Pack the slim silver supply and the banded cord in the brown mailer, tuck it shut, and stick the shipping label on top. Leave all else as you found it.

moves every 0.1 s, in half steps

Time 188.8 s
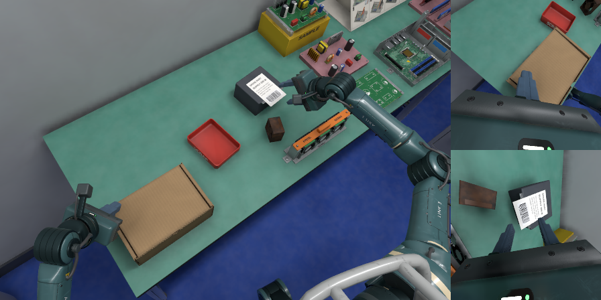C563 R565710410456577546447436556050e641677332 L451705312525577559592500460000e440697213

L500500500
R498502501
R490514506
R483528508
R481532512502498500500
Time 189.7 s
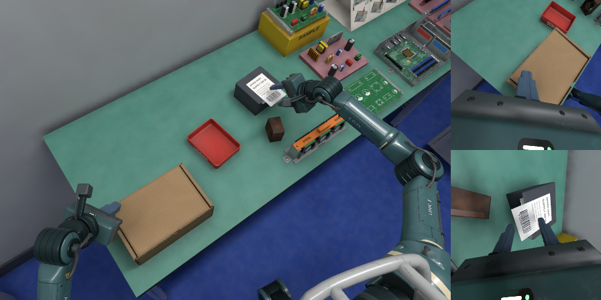C563 R559719414455576546447435555050e635681334 L451705312525577559592500460000e440697213

R489520512
R494502507
R500482502
R500472500
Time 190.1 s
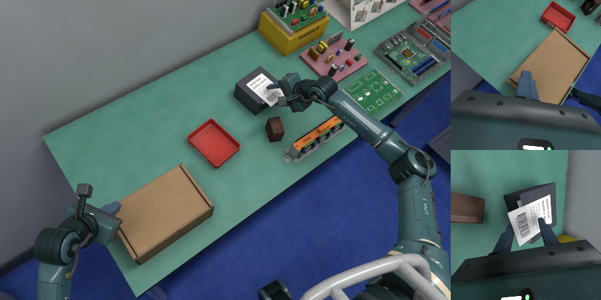C563 R558720416455576546447435555050e632681335 L451705313525577559592500460000e440697213

R500476498
R500486498
hold
hold
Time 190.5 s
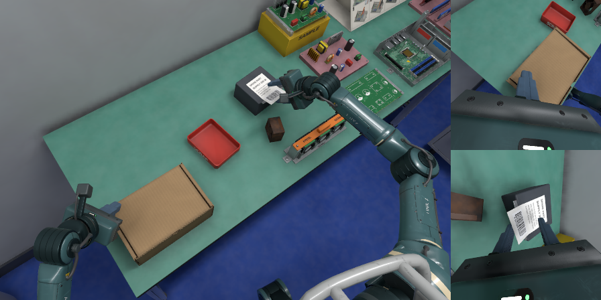C563 R558716415455576546447435555050e633680335 L451705312525577559592500460000e440697213

R500500500498500500460
R500500500500500500460
R500500502500500500460
R500502502500500500461
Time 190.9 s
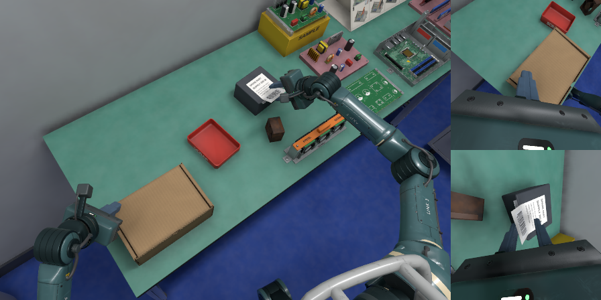C563 R558716415455577546447436556030e633680335 L451705312525577559592500460000e440697213

hold
hold
R497506503
hold
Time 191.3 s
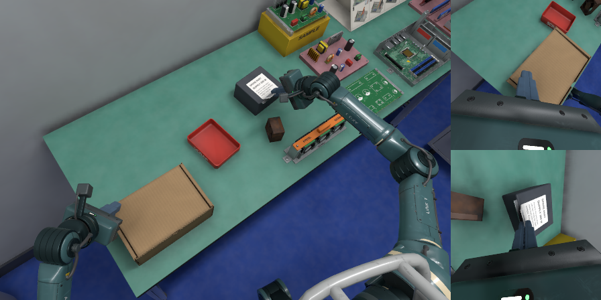C563 R558717415455577546447436556000e633680335 L451705313525577559592500460000e440697213

hold
hold
hold
hold
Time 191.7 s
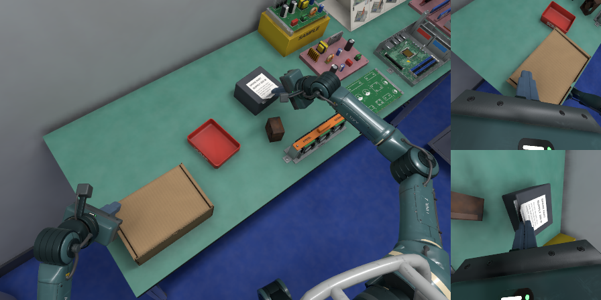C563 R558716415455577546447436556000e633680335 L451705312525577559592500460000e440697213

R495480503
R492458506
R492444508
R494442509
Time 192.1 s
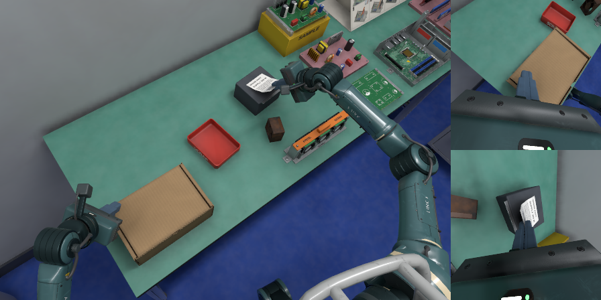C563 R557709416455577546447436556000e631677336 L451705312525577559592500460000e440697213

R492440508
R490442508
R488448505500498500500
R486460498500496500500
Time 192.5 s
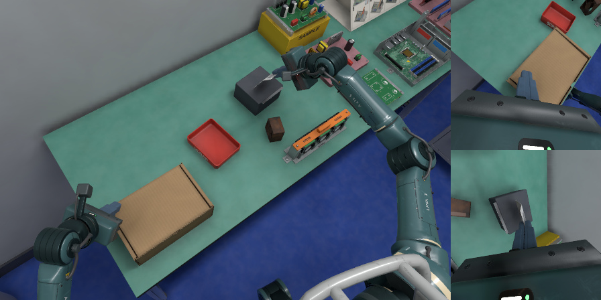C563 R555696418455577546447436555000e627672338 L451705312525577559592500460000e440697213

R480470489501490502500
R471480476501482504500
R457492458500470508500
R443500440499458510500
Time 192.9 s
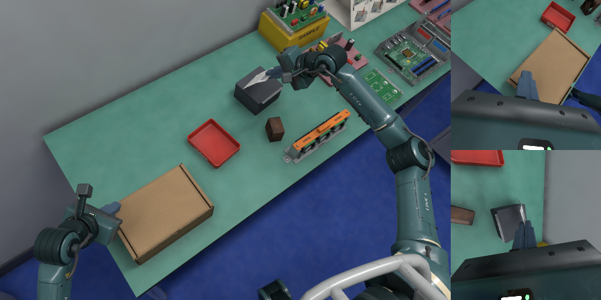C563 R547692411444574537441433545000e626672338 L451705312525577559592500460000e440697213

R433506423501450513500
R424506410501446513500
R419506403501446513500
R422502402499450512500
